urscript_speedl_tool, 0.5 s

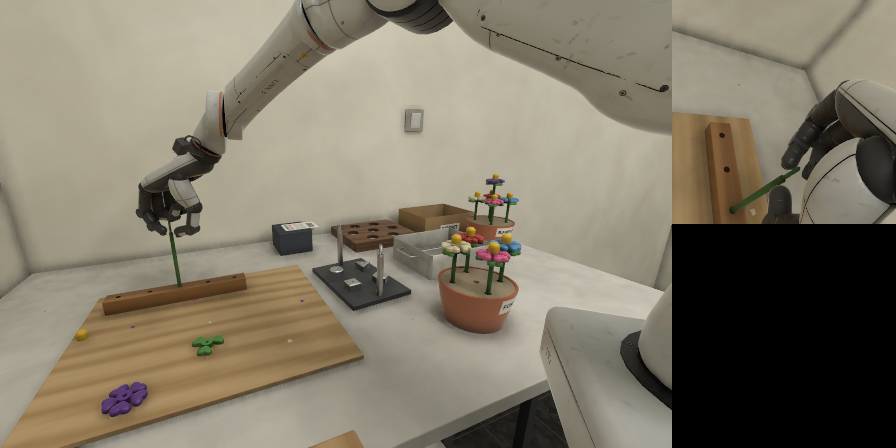R -364 205 647, -7 100 2, -97 -7 24, 9, tips 24 45 155, 25 88 157, 9 61 105, -14 57 94, -31 55 85. Base. Camera 365, 0 27 96, 100 1 0

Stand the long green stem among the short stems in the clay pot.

speedl(in_tool([0.001, -0.002, 0.018, 0.00, 0.00, 0.00]), a=5)
rq_move(247)
set_thumb([0.000, 0.008, 0.000])
set_index([0.001, -0.007, 0.000])
set_middle([0.000, 0.000, 0.000])
set_ring([0.000, 0.000, 0.000])
set_little([0.000, 0.000, 0.000])
set_base([0.000, 0.000, 0.000])
